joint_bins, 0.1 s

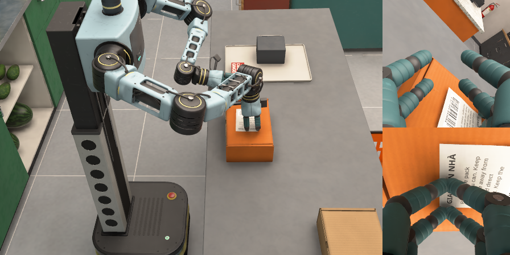R joints 82 35 -96 94 78 -77 -31, 501 -128 954, 8 0 -100, -2 100 0, 0, tips 18 -4 130, 19 6 130, -19 5 130, -19 -5 130. L joints 62 25 -106 119 -19 -99 -122, 471 34 1011, 96 1 -27, 20 -71 68, 30, tips 19 23 131, 19 -23 131, -19 -23 131, -19 23 131. Torso joints 783. Base. Camera 420 -1313 2070, -8 72 -68, 100 6 -5

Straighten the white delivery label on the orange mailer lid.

128 128 128 128 128 128 128 0 128 128 128 128 128 128 128 128 128 128 128 128 129 129 121 129 114 122 130 68 128 128 128 128 128 128 128 128 128 128 128 128 128 128 128 128
